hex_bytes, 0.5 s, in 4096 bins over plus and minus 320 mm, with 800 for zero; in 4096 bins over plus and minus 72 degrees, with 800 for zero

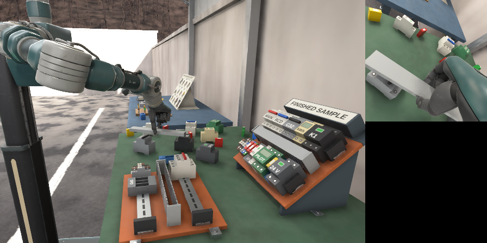R -105 278 887, 0 100 0, 26 0 96, 16, tips 15 25 124, 15 68 125, 6 45 62, -10 43 56, -22 42 51. Base. Camera 390, 0 27 96, 100 0 0

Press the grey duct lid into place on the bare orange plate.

6664F07DF802802AF1FDD800800800800800800800800800800800800800800800800800800
